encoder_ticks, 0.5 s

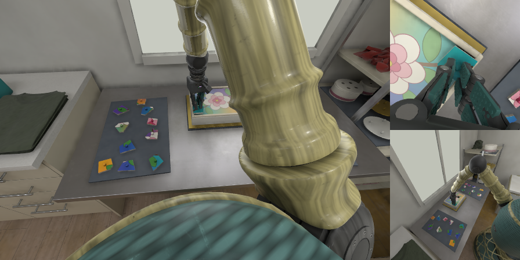R joints 142 -4 -21 117 31 -31 -33, 637 -372 895, 0 -1 -100, 15 99 -1, 11. Torso joints 586. Base. Head -32 50. Camera 116 -40 1430, 55 -34 -77, -52 -85 0
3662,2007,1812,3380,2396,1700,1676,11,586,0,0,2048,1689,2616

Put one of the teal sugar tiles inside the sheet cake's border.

3660,2014,1809,3381,2394,1705,1672,9,586,0,0,2048,1690,2616
